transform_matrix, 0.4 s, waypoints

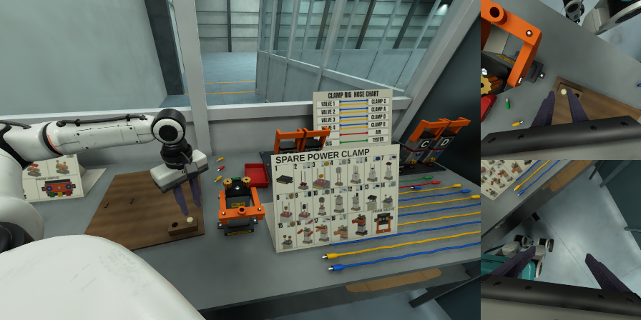R 260 -310 327, 0 0 -100, 0 -100 0, 128. L 320 364 128, -1 0 -100, -99 16 1, 32. Base. Head 36 36. Camera 141 52 540, 65 48 -59, 59 -81 0
right matrix: 1.000 -0.001 0.001 0.260 -0.001 -1.000 0.002 -0.310 0.001 -0.002 -1.000 0.327; gripper: 0.128
left matrix: -0.157 -0.988 -0.007 0.320 -0.988 0.157 -0.004 0.364 0.005 0.006 -1.000 0.128; gripper: 0.032
base: 0.000 0.000 0.000
head: 0.629 0.630

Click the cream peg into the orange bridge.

right matrix: 1.000 -0.001 0.001 0.260 -0.001 -1.000 0.000 -0.310 0.001 0.000 -1.000 0.327
left matrix: -0.274 -0.962 0.002 0.315 -0.962 0.274 -0.002 0.384 0.001 -0.002 -1.000 0.076
head: 0.629 0.631
